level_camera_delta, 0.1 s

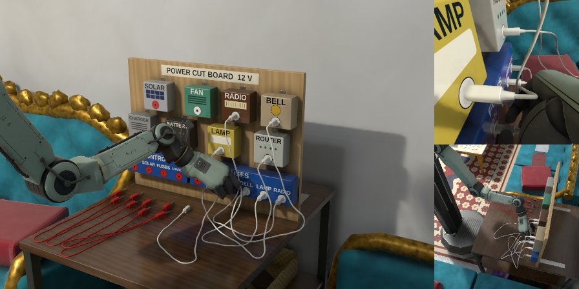R 19 605 1456, 32 78 54, 80 9 -60, 4, tips 22 41 129, 24 73 131, 8 53 86, -13 49 78. Base. Camera 694, 0 31 95, 100 1 0

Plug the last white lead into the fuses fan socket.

R481482467499500500501t500500500i500500500m500500502r500500503 B500500500
